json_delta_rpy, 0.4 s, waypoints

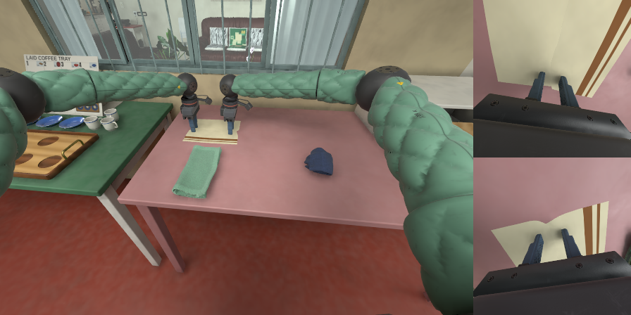R 902 -98 13, 0 1 -100, -97 26 0, 37. L 945 78 13, 0 0 -100, -97 26 0, 29. Base. Camera 147 -13 493, 75 -11 -66, -15 -99 0

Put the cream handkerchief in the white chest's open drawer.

{"right": {"position": {"x": 0.2, "y": -0.4, "z": -3.4}, "rotation": {"roll": -0.3, "pitch": 0.2, "yaw": -0.2}, "grip": 0.25}, "left": {"position": {"x": 0.1, "y": -0.1, "z": -3.6}, "rotation": {"roll": 0.0, "pitch": 0.0, "yaw": -0.1}, "grip": 0.22}}
